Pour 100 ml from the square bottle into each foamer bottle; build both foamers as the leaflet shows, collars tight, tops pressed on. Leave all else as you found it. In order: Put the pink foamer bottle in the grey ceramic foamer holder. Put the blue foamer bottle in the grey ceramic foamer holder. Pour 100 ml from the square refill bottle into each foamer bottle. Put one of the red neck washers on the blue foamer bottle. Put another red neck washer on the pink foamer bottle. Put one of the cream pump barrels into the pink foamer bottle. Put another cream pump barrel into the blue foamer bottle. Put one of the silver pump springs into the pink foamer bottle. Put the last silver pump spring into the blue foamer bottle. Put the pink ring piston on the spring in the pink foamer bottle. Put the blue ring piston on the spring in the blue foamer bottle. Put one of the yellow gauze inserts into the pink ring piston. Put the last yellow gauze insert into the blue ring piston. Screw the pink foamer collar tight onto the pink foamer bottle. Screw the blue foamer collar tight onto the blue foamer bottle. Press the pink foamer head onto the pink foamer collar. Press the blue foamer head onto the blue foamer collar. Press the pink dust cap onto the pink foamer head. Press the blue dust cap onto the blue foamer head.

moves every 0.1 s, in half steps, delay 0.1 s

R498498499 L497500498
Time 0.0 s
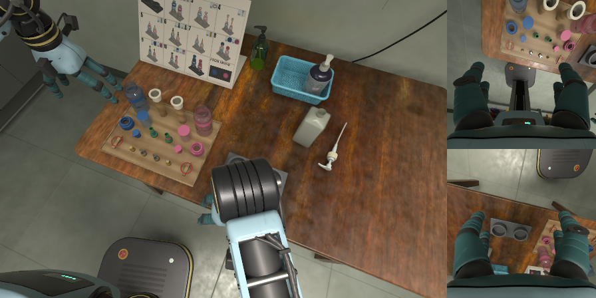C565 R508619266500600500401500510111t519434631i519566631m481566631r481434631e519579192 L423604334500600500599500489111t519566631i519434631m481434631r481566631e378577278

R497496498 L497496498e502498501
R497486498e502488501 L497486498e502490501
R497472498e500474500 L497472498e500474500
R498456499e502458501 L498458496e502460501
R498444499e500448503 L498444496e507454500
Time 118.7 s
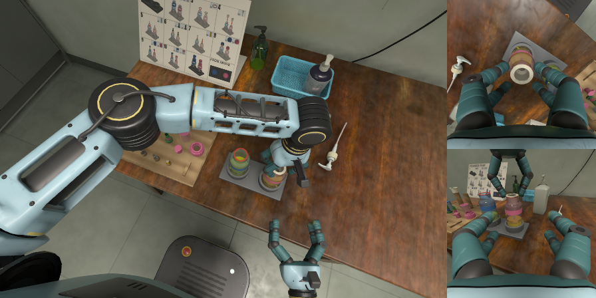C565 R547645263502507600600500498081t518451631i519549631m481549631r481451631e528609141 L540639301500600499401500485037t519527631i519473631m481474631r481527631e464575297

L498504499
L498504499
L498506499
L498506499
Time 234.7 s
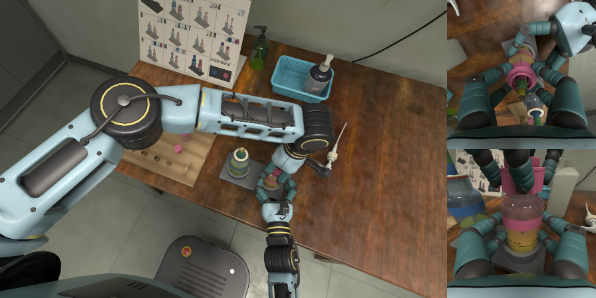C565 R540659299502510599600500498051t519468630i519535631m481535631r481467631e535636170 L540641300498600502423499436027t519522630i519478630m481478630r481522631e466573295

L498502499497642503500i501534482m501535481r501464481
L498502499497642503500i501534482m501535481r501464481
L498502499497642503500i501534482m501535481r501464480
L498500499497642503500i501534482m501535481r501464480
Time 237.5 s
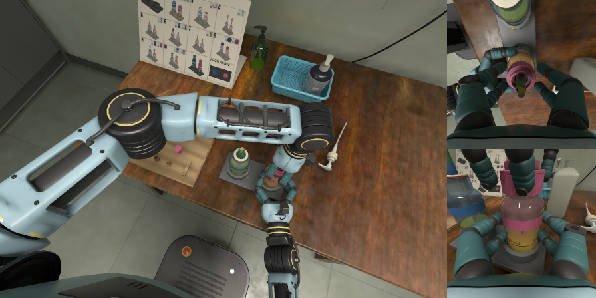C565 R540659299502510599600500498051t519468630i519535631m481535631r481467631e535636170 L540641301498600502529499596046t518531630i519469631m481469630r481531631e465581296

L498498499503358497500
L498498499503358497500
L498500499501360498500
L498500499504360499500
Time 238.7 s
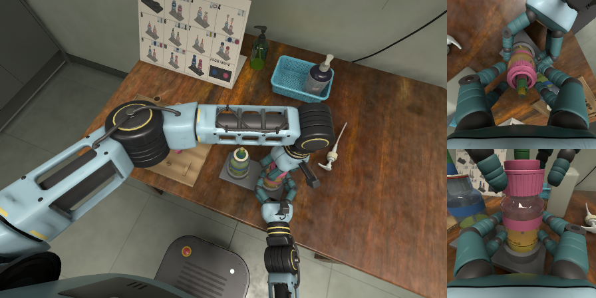C565 R540659299502510599600500498051t519468630i519535631m481535631r481467631e535636170 L540641301497600502420499440046t518531630i519469631m481469630r481531631e465587295

L498500499503358497500
L498498499504358499500
L498500499504358499500
L499498498504358499500
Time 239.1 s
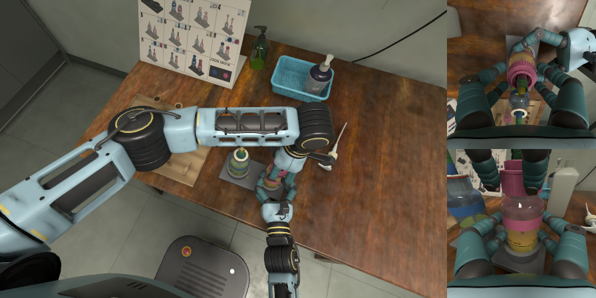C565 R540659299502510599600500498051t519468630i519535631m481535631r481467631e535636170 L540641301497600501491501400046t518531630i519469631m481469630r481531631e466590294

L499500498505360496500
L498500499505360496500
L498500499505360496500
L498498499504380499500t500490500i500510500m500510500r500490500
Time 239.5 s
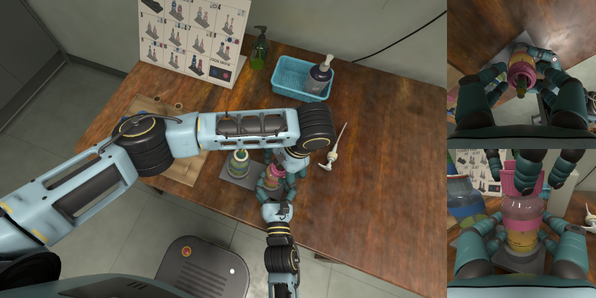C565 R540659299502510599600500498051t519468630i519535631m481535631r481467631e535636170 L540641301498600501568503427046t518531630i519469631m481469630r481531631e466593292

L498498499502422499500t500489500i500512500m500511500r500488500
Lt500489500i500511500m500511500r500489500
Lt500496499i500507498m500507499r500492498
L498500499t500488495i500521491m500521492r500479491
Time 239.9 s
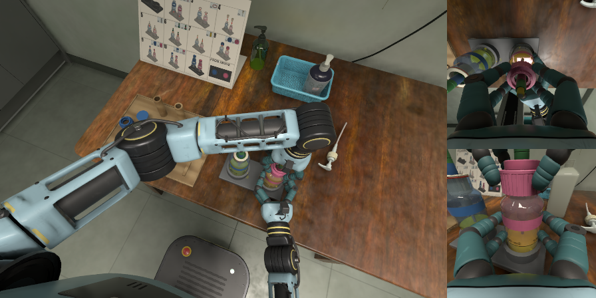C565 R540659299502510599600500498051t518468630i519535631m481535631r481467631e535636170 L540641301497600501593503463031t518523631i519476632m481475631r481524632e466595291

L498502499t500479491i500534483m500534484r500466483
L498502499t500478490i500535482m500535482r500465481
L498502499t500479491m500534483r500465482
L498504499
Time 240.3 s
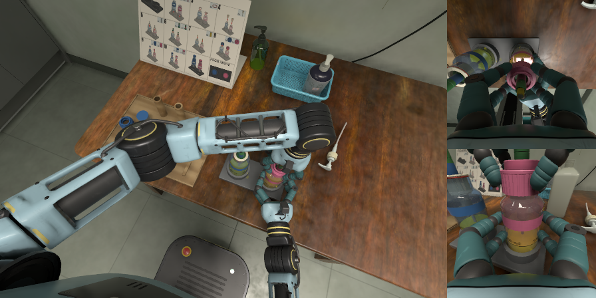C565 R540659299502510599600500498051t518468630i519535631m481535631r481467631e535636170 L540641301497600501593503463026t519521629i519478630m481478630r481522630e466595291

hold
L498502499
hold
L498500501500520500500
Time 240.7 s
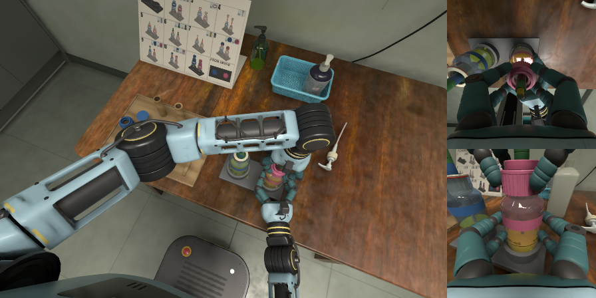C565 R540659299502510599600500498051t518468630i519535631m481535631r481467631e535636170 L540641301497600501593503463026t519521629i519478630m481478630r481522630e466595291

L498502499498564501500
L498502499498606501500
L498500499496630501500
L498500501496638501500
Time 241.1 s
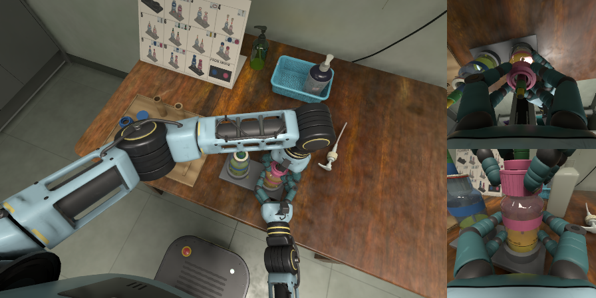C565 R540659299502510599600500498051t518468630i519535631m481535631r481467631e535636170 L540641301497600502572503431026t519521629i519478630m481478630r481522630e466594292

L498502501497640503500
L498502499496640501500
L498500499496638501500
L498500501496638501500
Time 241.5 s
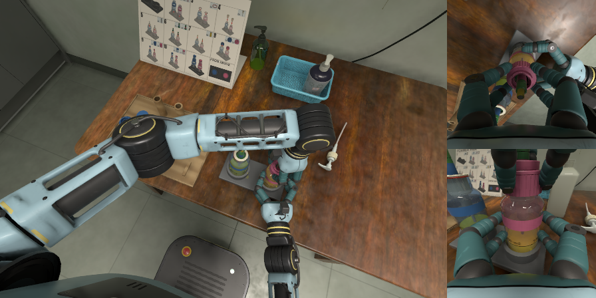C565 R540659299502510599600500498051t518468630i519535631m481535631r481467631e535636170 L540641300498600502498502400026t519521629i519478630m481478630r481522630e465592293

L498502501497638503500
L498502499497640503500
L498500499497640503500
L498500499497640503500
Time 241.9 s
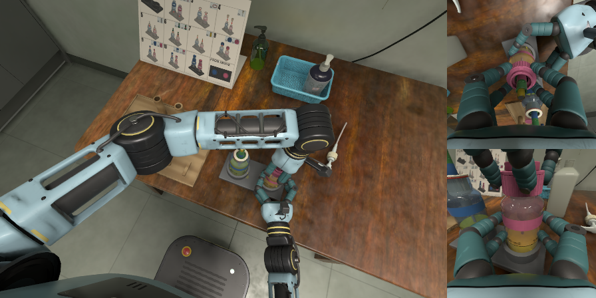C565 R540659299502510599600500498051t519468630i519535631m481535631r481467631e535636170 L540641300498600502426500433026t519521629i519478630m481478630r481522630e465591294

L498502501497638505500
L498502499497638505500
L498500499497638505500
L496500501497640505500
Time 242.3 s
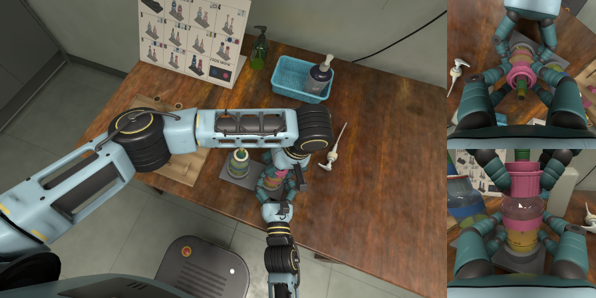C565 R540659299502510599600501498051t519468630i519535631m481535631r481467631e535636170 L540642300498600502400498509026t519521629i519479630m481478630r481522630e465589294

L496500501497640505500t499481492i501533483m501533483r501465482
L496500501497618505500
L498500499499576502500
L498500499i501533483m501532483r501465482
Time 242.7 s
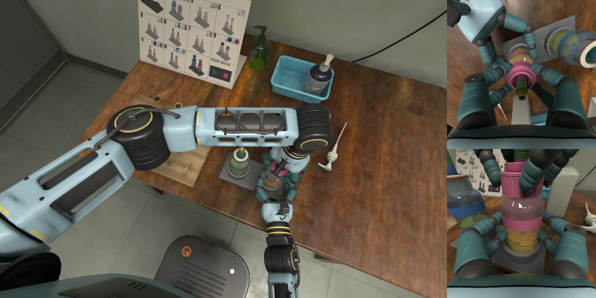C565 R540659299502510599600501498051t519468630i519535631m481535631r481467631e535636170 L540642301498600501434498576026t519521629i519479630m481479630r481522630e465588295

Li501533483m501532483r501465482
Li501533483m501532483r501465482
Li501533484m501532484r501465482
L498500501501508502500i501533483m501532484r501465482
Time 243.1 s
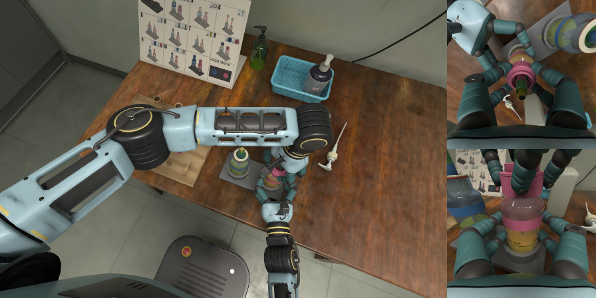C565 R540659299502510599600501498051t519468630i519535631m481535631r481467631e535636170 L540642300498600501441498581026t519521629i519479630m481479630r481522630e465588295

L498500501501526502500i501533483m501532484r501465482
L498500501501542502500i502533484m502532484r502465482
L498500499501552502500i502533484m502532484r502465482
L498500499501554502500i502533484m502532484r502465482
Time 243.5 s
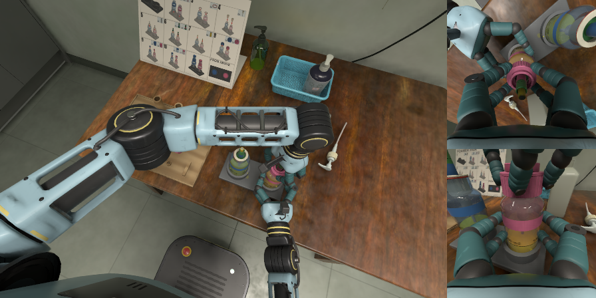C565 R540659299502510599600501498051t519468630i519535631m481535631r481467631e535636170 L540642300498600501454499589026t519521629i519479630m481479630r481522630e465588295

L498500501501556502500i502533484m502532484r502465482
L498500501501556502500i502533484m502532484r502465482
L498500501501556502500i502533484m502532484r502465482
L498500499501556502500i502533484m502532484r502465482
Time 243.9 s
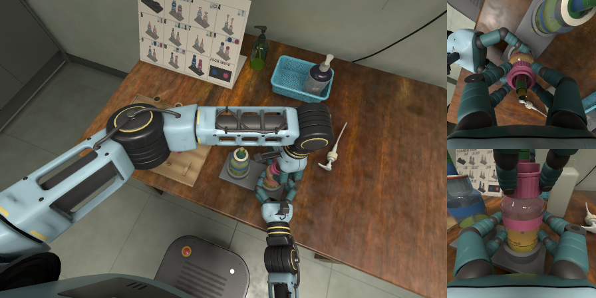C565 R540659299502510599600501498051t519468630i519535631m481535631r481467631e535636170 L540642301498600501486499599026t519521629i519479630m481479630r481522630e465587295

L498500499501556502500i502533484m502532484r502465482e502488501
L498500499501556502500i502533484m502532484r502465482
L498500501501554502500i502533484m502532484r502465482
L498500501500554500500i502533484m502532484r502465482
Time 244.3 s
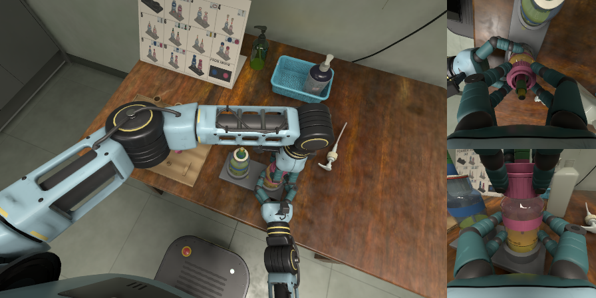C565 R540659299502510599600501498051t519468630i519535631m481535631r481467631e535636170 L540642300497600501519500598026t519521629i519479630m481479630r481522630e465586295

L498500501500556500500i502533484m502532484r502465482
L498500499500556500500i502533484m502532484r502465482
L498500499501556502500i502533484m502532484r502465482
L498500499501556502500i502533484m502532484r502465482
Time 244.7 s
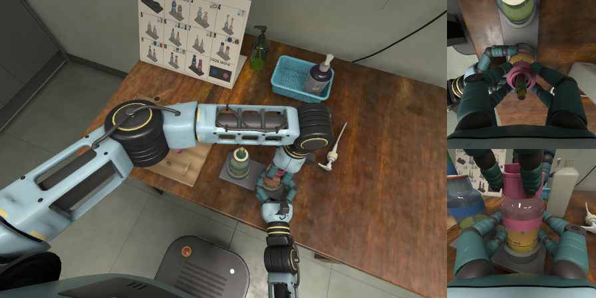C565 R540659299503510599600500497051t519468630i519535631m481535631r481467631e534636170 L540642301498600501549501587026t520521629i519478630m481479630r481522630e465586295

L498498499501556502500t498481493i502533483m502532484r502465482
L498498499500552500500i502533483m502531484r502465481
L498498501500542500500i503533483m503531485r502465482
R498498499500500500500m500460485r500541484 L498498499500488500500t497481492i503533483m503531484r503465481
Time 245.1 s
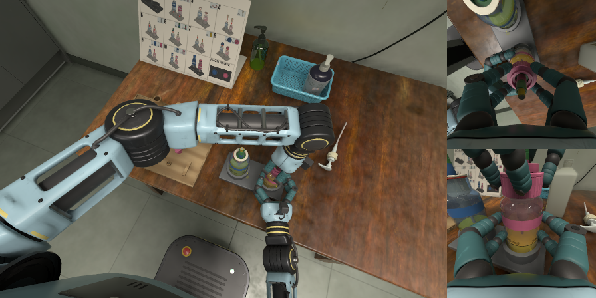C565 R540659299504510599600501496051t519467631i519535631m481534631r481467631e532636170 L540642301497600501572501569026t520521629i519478630m481480629r481522630e465585295

Li503533483m503531484r503465481
Li503533483m503531484r503465481
Li503533483m503531484r503466482
Li503533483m503531484r503466482
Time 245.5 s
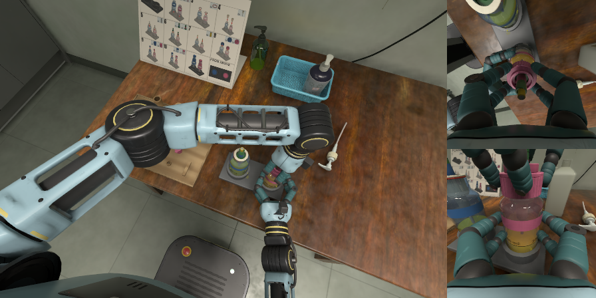C565 R540659299505511599600501495051t519467631i519534631m481534631r481467631e532636170 L540642301497600501566502575026t519521630i519479630m481479629r481522630e465586295

Rt500516497i500477495m500477495r500524494 Lt499489496i502519492m502518493r502480492
Rt500502500i500498500m500498500r500502500 Lt500499500i500502500m500502500r500498500
Rt500498500i500502500m500502500r500498500 Lt500502500i500498500m500498500r500502500
Rt500496500i500503500m500503500r500496500 Lt500504500i500496500m500496500r500503500
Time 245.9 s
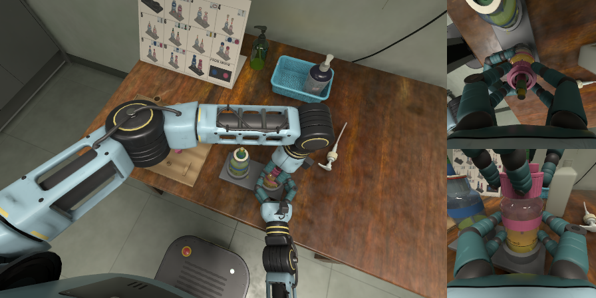C565 R540659299504510599600501496054t519466631i519536631m481536631r481466631e533636170 L540642301497600501566501575029t520522630i519477630m481478630r481523630e465586295

Rt500491500i500508500m500508500r500491500 Lt499506500i500494500m500494500r500506500
Rt500484500i500515500m500515500r500484500 Lt499508501i500493500m500492501r500507500
Rt500488500i500511500m500511500r500488500 Li500493500m500493501r500506500
Rt500494500i500506500m500506500 Lt499503501i500497501m500496501
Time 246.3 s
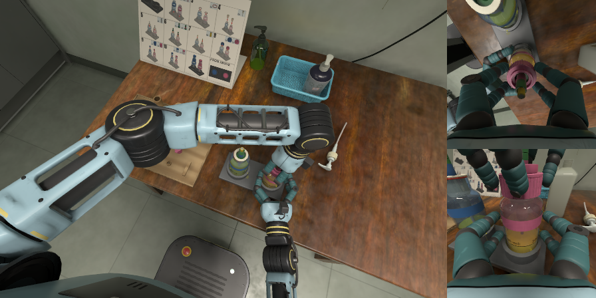C565 R540659299504510599600501496076t519453631i519546631m481546631r481454632e533636170 L540642301497600501566501575042t519530630i519471630m481472630r481529630e465586295

Rr500498500 Lr500501501
hold
L498488499500488500500
L498466499500464500500
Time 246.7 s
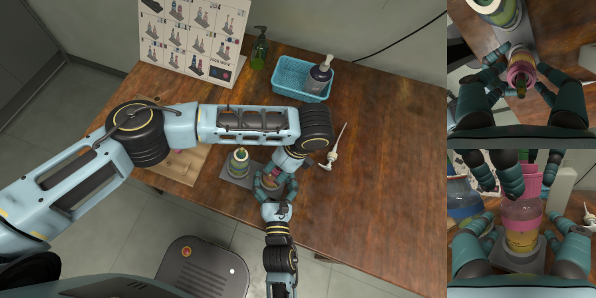C565 R540659299504510599600501496082t519450631i519549631m481549631r481450631e533636170 L540642301497600501566501575046t518532631i519469631m481469631r481531631e465586295

L498440499500436500500
L498420499500414500500
L496412499500402500500
L492414500500398500500e497464505
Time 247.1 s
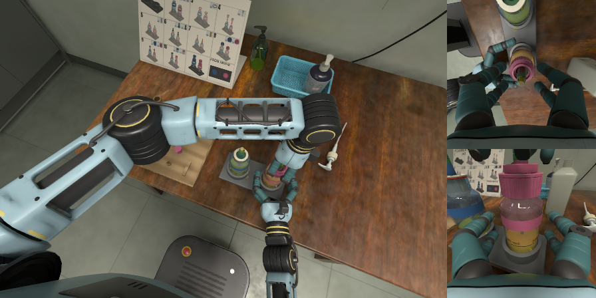C565 R540659299504510599600501496082t519450631i519549631m481549631r481450631e533636170 L540632301497600500534501594046t518531631i519469631m481469631r481531631e466582295

L483424505500400500500e491466511
L470438511500404500500
R499500490 L449458520500410500500
R497496470 L426480531500418500500e431500542
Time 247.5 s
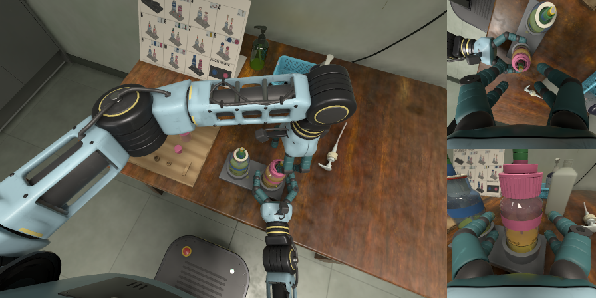C565 R540659299504510599600501496082t519450631i519549631m481549631r481450632e533636170 L537619302498600499476501597046t518531631i519469631m481469631r481531631e462577298

R496494447 L401502540500424500500r500501500e402502551
R493492429 L384522546500430500500e385512549
R486490427 L377532548500432500500e379520541
R471490433502504499500 L375538550499432502500
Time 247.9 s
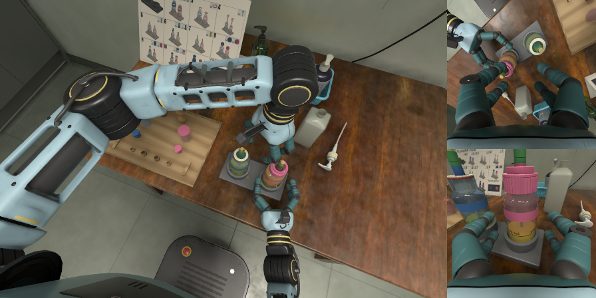C565 R540658290504511599600501496082t519450631i519549631m481549631r481450632e530630161 L521620308500600499436501577046t518531631i519469631m481469631r481531631e444579307

R468492449502506499500 L394534543499442502500
R476496470e466478479 L431524527499464502500
Re505494488 L468510512
Re529502493
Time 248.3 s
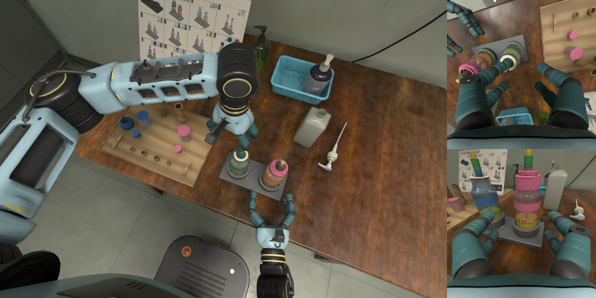C565 R535657282506510599600500494082t519450631i519549631m481549631r481450632e524626156 L505625315500600498416501554046t518531631i519469631m481469631r481532631e430582309

Re530504497
Re530502497
Re529502498 L497500497500500500500
R494498500e523502499 L494500500500496500500i500499500m500499500
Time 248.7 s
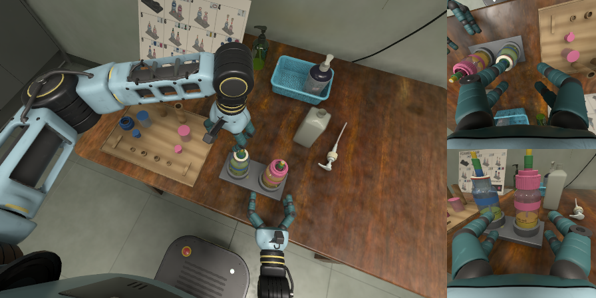C565 R536658282506510599600501494082t519450631i519549631m481549631r481450632e529626155 L505625315499600498416500554046t518531631i519469631m481469631r481532631e430582309

R471500507500506500500e475502508 L462512514500478500500
R440500514500512500500 L424524531500458500500
R415498524499516498500 L391534546500440500500
R406496527499516498500 L379534549500436500500
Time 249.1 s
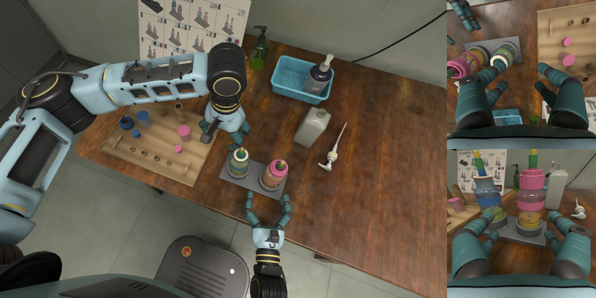C565 R530658283510510599599501489082t519450631i519549631m481549631r481450632e519626158 L498627318500600498409500540047t518531631i519468631m481468631r481532631e420585309

R429496522499512498500e425492527 L410526536500452500500
Re479502513
Re523512501 L490504503501492502500
R503500497e541516496
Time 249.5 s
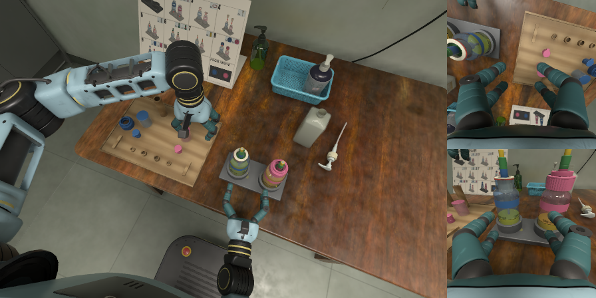C565 R519657287518510598598499482082t519450631i519549631m481549631r481450632e511625161 L484632324501600498401501516047t518531631i519468631m481468631r481532631e410586307

Re549518496
Re556520500
Re567520501
R490500501500502500500e555520510 L485502505500492500500t500501500
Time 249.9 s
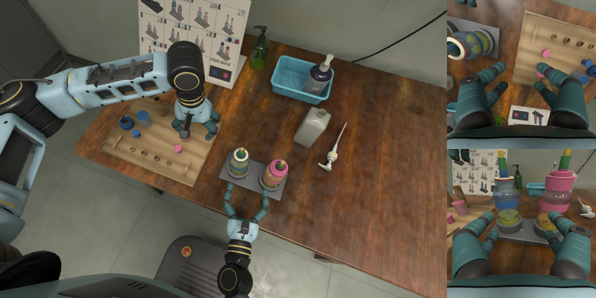C565 R519657287517510598599500483082t519450631i519549631m481549631r481450632e520629161 L484632324500600498401500515047t518531631i519468631m481468631r481532631e411586307

R464502511500508500500e507518523 L449516520500472500500
R442502524500512500500e464516538 L410528536500450500500
R441500541500512500500 L383536548502436499500
R459502552500508500500 L375536550502432499500r500501500
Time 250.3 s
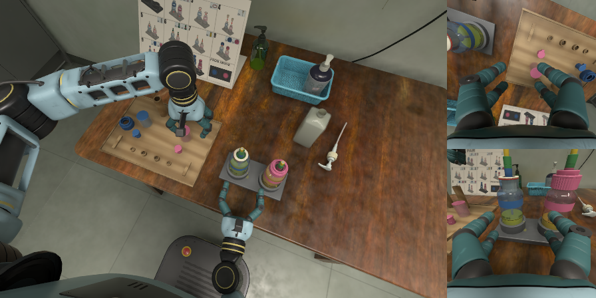C565 R514658289522510597598500478082t519450631i519549631m481549631r481450632e519631166 L475635328500600498400500497047t518532631i519468631m481468631r481532631e400587304

R489504560 L377536550501432502500e417492462
R507506558t500501500r500501500 L381536549501432502500
R516504552e496518547 L382536551501432502500
R513504544t500502500i500498500m500498500e506518542 L379538549502432501500i500499500m500499500
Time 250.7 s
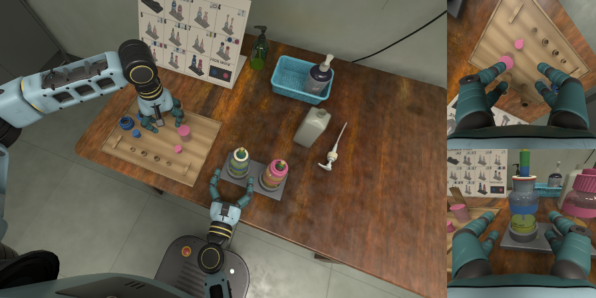C565 R511659300524510596597500475082t519451631i519549631m481549631r481451632e514635175 L454641337501600499409500458048t518532631i519468631m481468631r481532631e387586297

R510502534t500508500i500488500m500488500r500511500e513516536 L379538549502432501500
R509504529t500504500i500496500m500496500r500504500e509512529 L379536549501432502500
R509502524t500504500i500496500m500496500r500504500e503508524 L379536549501432502500
R508502520t500499500i500502500m500502500r500498500e498506521 L385538548501436502500t500501500r500501500
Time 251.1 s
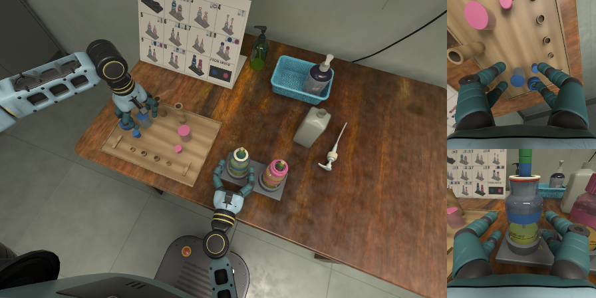C565 R512659306524510597597500476070t519456631i519543631m481543631r481456632e516637180 L433648346501600499433500426048t518532631i519468631m481468631r481532631e379585291

Ri500502500m500502500 L398546542502442501500
L420550533502452501500
L449554520
L477548507
